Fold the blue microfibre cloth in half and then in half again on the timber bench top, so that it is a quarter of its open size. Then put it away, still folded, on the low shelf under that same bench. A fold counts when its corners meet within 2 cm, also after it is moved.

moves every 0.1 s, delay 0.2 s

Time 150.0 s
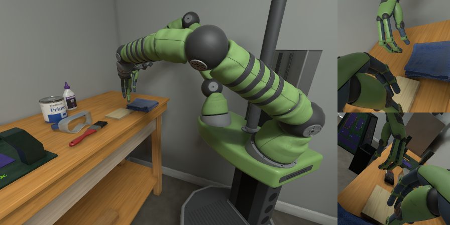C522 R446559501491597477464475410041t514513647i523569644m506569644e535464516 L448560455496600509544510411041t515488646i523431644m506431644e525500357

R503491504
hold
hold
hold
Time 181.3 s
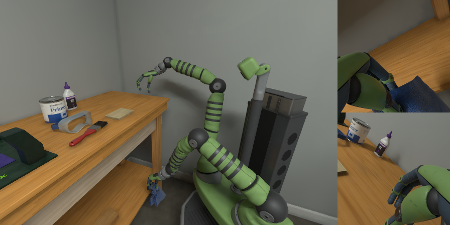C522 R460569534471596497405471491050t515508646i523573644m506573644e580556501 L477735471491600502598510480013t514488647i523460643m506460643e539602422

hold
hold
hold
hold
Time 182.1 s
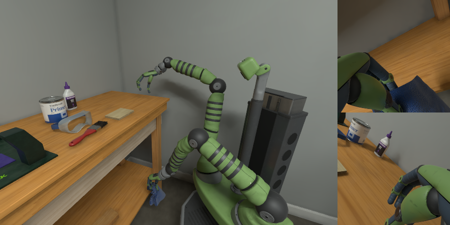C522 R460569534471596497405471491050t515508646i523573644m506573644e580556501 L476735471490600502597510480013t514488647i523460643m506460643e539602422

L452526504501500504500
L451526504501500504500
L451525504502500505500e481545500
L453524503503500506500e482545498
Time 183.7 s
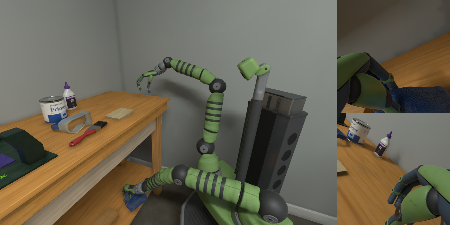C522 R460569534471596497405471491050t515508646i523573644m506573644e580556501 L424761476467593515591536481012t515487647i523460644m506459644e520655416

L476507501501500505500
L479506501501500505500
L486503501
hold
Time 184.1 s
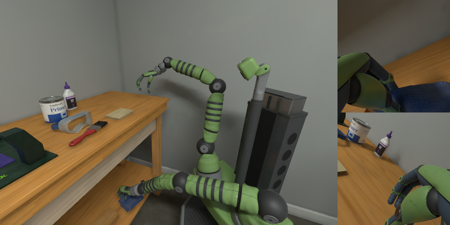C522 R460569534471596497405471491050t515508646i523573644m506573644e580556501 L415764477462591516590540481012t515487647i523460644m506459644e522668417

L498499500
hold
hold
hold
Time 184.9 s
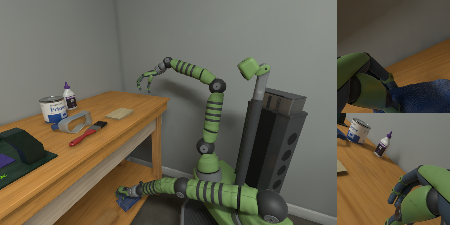C522 R460569534471596497405471491050t515508646i523573644m506573644e580556501 L411765477460590517588543482012t515487647i523459644m506459644e523675417

Li499475499m500479499
Li498488499m500490499
hold
Lt500502500
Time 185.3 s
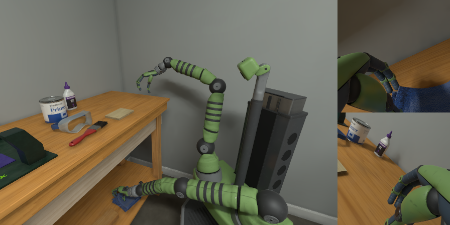C522 R460569534471596497405471491050t515508646i523573644m506573644e580556501 L411765477460590517588543482060t515498645i524424644m506421644e523675417

hold
Lt500502500
hold
hold
Lt501501499
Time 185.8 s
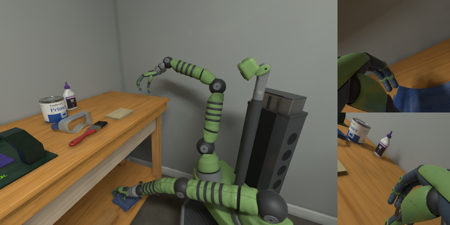C522 R460569534471596497405471491050t515508646i523573644m506573644e580556501 L411765477460590517588543482068t515501645i523418644m506418644e523675417

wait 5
L500493500
L499483500
L498472501t499501500e495469503
L498464500
L500462499
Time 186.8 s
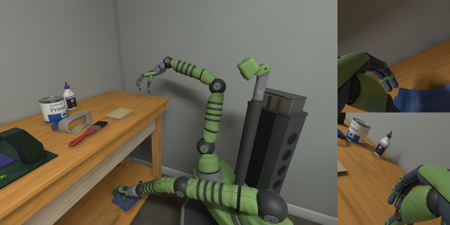C522 R460569534471596497405471491050t515508646i523573644m506573644e580556501 L411764477460590517588543481068t516501645i523418644m506418644e523674417

L504461497
L513463495500500499500t500499500
L525466490499500497500
L537469486498500495500e500430493
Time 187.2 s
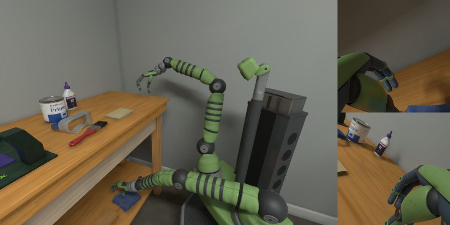C522 R460569534471596497405471491050t515508646i523573644m506573644e580556501 L411751477459590517588543482069t515502645i523418644m506418644e521661417

L546471482497499494500e504428491
L552472480497499493500e508429490
L554473478496499493500e507436483
L552475479496499493500e507444479
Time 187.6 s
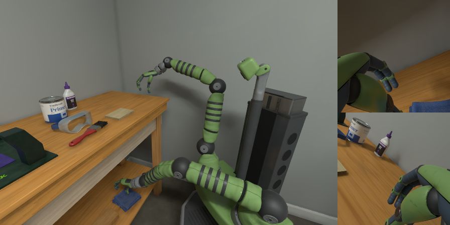C522 R460569534471596497405471491050t515508646i523573644m506573644e580556501 L420743473462591516590540481068t515501645i523418644m506418644e520640414

L547478481497500493500e508452480
L537483485498500494500e508464486
L526488489e507475492
L516493494e505486497
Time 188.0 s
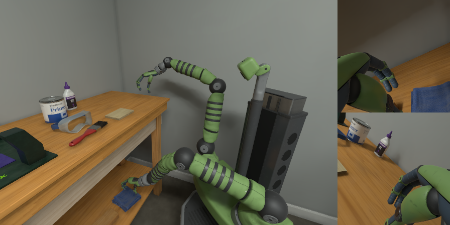C522 R460569534471596497405471491050t515508646i523573644m506573644e580556501 L438735465469594512593532481068t515501645i523418644m506418644e522621408

L508496497499499499500e503493500
hold
hold
hold
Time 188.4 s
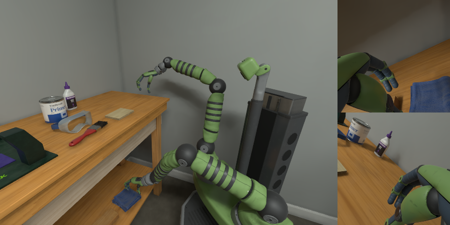C522 R460569534471596497405471491050t515508646i523573644m506573644e580556501 L443733463472595511593530480068t515501645i523418644m506418644e524614405

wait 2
Re499504500 L500503500e500504500
R502498499e497509501 L500507500e500509500
Re495514501 L501513500e500515500
R501498499e492519502 L501517499e500519500
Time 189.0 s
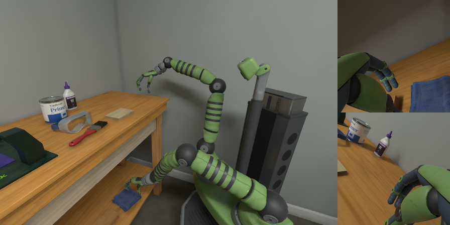C522 R460569534471596497405471491050t515508646i523573644m506573644e580556501 L443733463472595510594530481068t515501645i523418644m506418644e524614406

Re490522502 L501521499e500522500
Re489525503 L500523499e500525500
Re488526503 L500525500e500526500
Re487526503 L500524500e500526500
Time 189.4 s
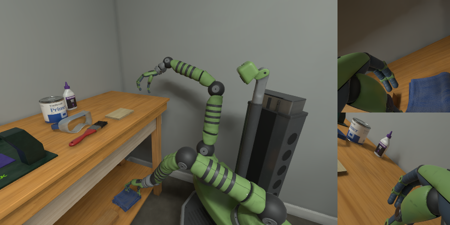C522 R460569534471596497405471491050t515508646i523573644m506573644e578561502 L443738463472595510594529481068t515501645i523418644m506418644e524619406

Re487525504 L501522500e500524500
R502499500e489521503 L501519500e501521500
Re491517503 L501515500e500516501
L500510500e500512501
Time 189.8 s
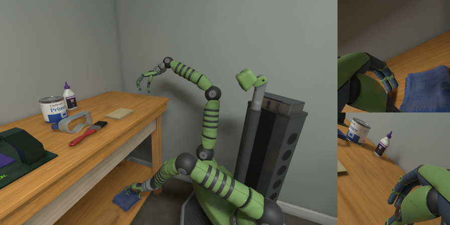C522 R460569534471596497405471491050t515508646i523573644m506573644e574569503 L443745463472595510594529481068t515501645i523418644m506418644e524627405

Le500507501
hold
hold
hold
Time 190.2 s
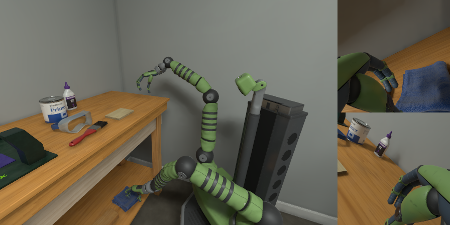C522 R460569534471596497405471491050t515508646i523573644m506573644e571573504 L443750463472595510594529481068t515501645i523418644m506418644e524632406

L492501502504495499500t500496501i500504500m500504500
L484503505508490499500t500491501i500509500m500510500
L476505507512485498500t500488501i500512500m500512500
L473506508513483498500t500488501i500512500m500512500
L471506509514482497500t500498501i500502500m500501500e494527511
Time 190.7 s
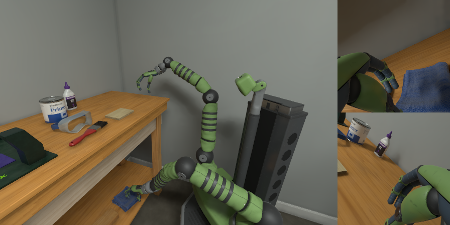C522 R460569534471596497405471491050t515508646i523573644m506573644e571573504 L442750464472595511594529483063t515499645i523420644m506420644e523633406

L471506510514482497500t500494501i500504499m500503499
L471506510514482498500t500499500i500501500m500501500
R501499499 L472506509514482498500t500495500i500504499m500503499
L474506507514482498500t500492500i500505499m500503499
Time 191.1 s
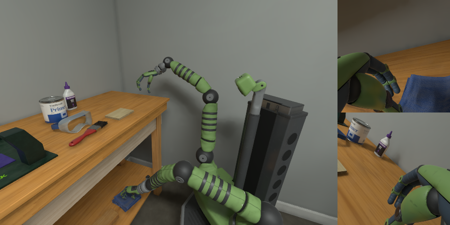C522 R460569534471596497405471491050t515508646i523573644m506573644e571573504 L432753467473594520596526508041t515487647i523431644m506431644e521641408

L476507507514482498500t500501500i500500501m500501500
L476508507513483499500t500497500i500502500m500502500
L476510508511484500500t500503500i500498501m500500501
L475512508511485501500i500499500
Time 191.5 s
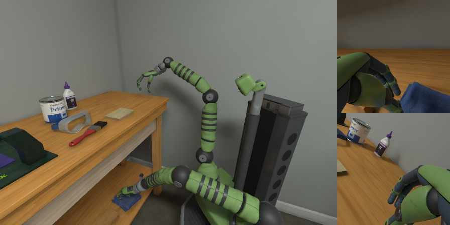C522 R460569534471596497405471491050t515508646i523573644m506573644e571573504 L425755470471592528594521527030t515480647i523436643m506434643e519651410

L475514508510484502500
L477514507510485502500
L481512506508487502500
L488508503506491502500
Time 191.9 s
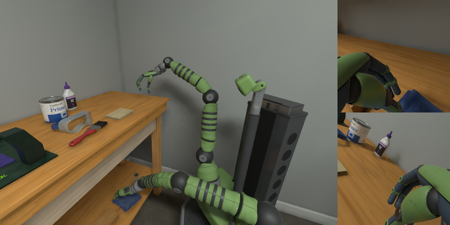C522 R460569534471596497405471491050t515508646i523573644m506573644e571573504 L416759474466587534587515548033t515483647i523434644m506434644e519664413

hold
hold
hold
L500498500500500500500
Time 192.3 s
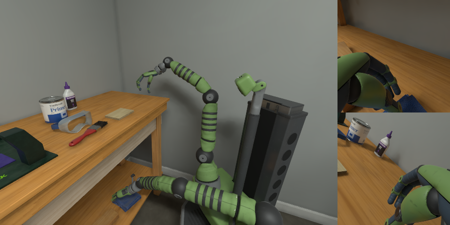C522 R460569534471596497405471491050t515508646i523573644m506573644e571573504 L410762476460584537580512559034t515483647i523434644m506434644e520675416

hold
hold
hold
hold
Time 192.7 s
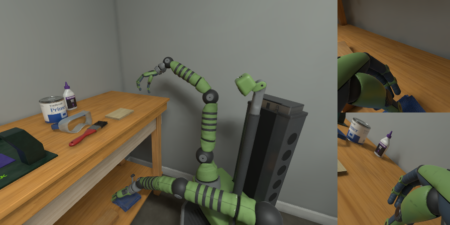C522 R460569534471596497405471491050t515508646i523573644m506573644e571573504 L410762476460584537580512559034t515483647i523434644m506434644e520676416

L499505501503500500500
L498511503505501500500
L498516503
L498515503504501500500
L499514502502500500500
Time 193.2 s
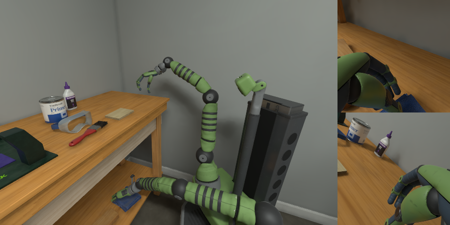C522 R460569534471596497405471491050t515508646i523573644m506573644e571573504 L410764476461583539580510559034t515483647i523434644m506434644e520677416

L500511500
L501508500
hold
hold
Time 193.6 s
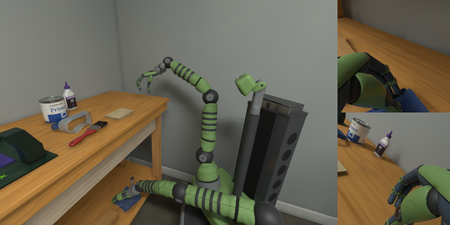C522 R460569534471596497405471491050t515508646i523573644m506573644e571573504 L409768477461582541580508559034t515483647i523434644m506434644e521684417

Lt500501499
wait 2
L501499500t499496500i500505500m500505500
L502498501t499495500
L503498502t500495500i500505500m500505500
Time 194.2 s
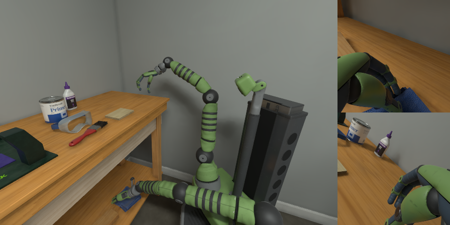C522 R460569534471596497405471491050t515508646i523573644m506573644e571573504 L409769477461582541580508559033t515483647i523434644m506435644e522685417

L504497503t500495500i500505500m500505500
L504498503t500495500i500505500m500505500
L504498503t500495500i500505500m500506500
L504498503t500495500i500505500m500506500
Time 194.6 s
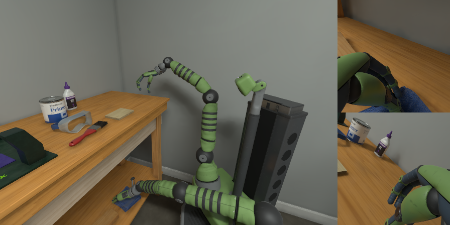C522 R460569534471596497405471491050t515508646i523573644m506573644e571573504 L410769478461582541580508559020t515477647i523442644m506442644e522684417

L504498502t500495500i500505500m500506500
L504498502t500496500i500505500m500506500
L503498501t500496500i500505500m500506500
Lt500496499i500505500m500506499
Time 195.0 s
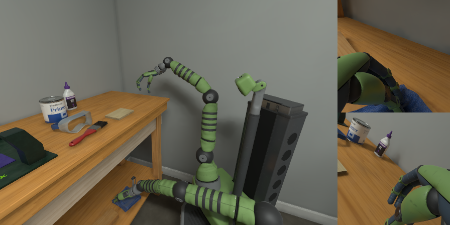C522 R460569534471596497405471491050t515508646i523573644m506573644e571573504 L411769479461582541580508559009t515472647i523447644m506448644e522683418

Li500505500m500507499
Lt500495500i500506500m500507499
Lt499500500i500506500m499502499
Lt500497500i499503499m499504498
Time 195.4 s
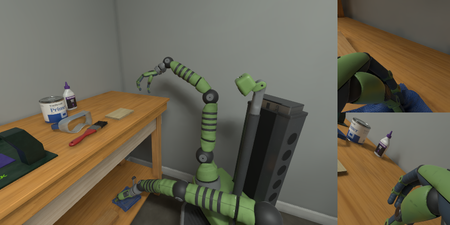C522 R460569534471596497405471491050t515508646i523573644m506573644e571573504 L412769479461582541580508559002t515471646i524453644m507453645e522682418

Lt500491500i498504497m499505497
Lt500486500i498506496m500506497
Lt501484499i498507496m500507496
L500497499t501485499
L499493497
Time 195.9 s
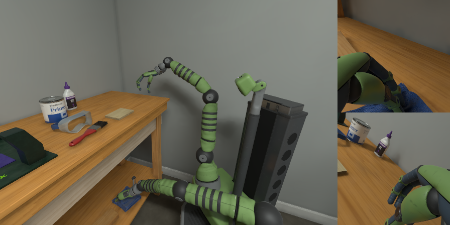C522 R460569534471596497405471491050t515508646i523573644m506573644e571573504 L412769479461582541580508559001t515471647i523456644m506454645e522682418

L498489495498499502500
L497489494495498504500
L498493495492498506500
L498495495491497507500
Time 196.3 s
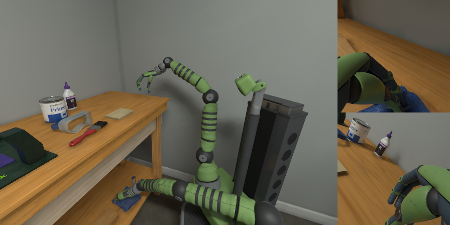C522 R460569534471596497405471491050t515508646i523573644m506573644e571573504 L411767478460582540580510559001t515471646i523456644m507454645e521681417

L499497496490497508500
L498498495490496508500
L498498496491497507500
L499497497494498505500
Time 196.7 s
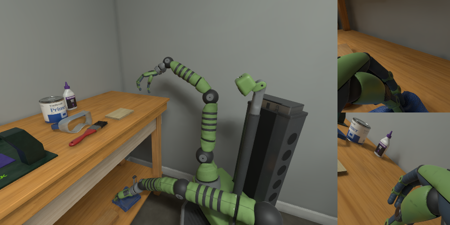C522 R460569534471596497405471491050t515508646i523573644m506573644e571573504 L410766476453582531577521560001t515471646i523455644m507454645e523681420

hold
hold
hold
hold
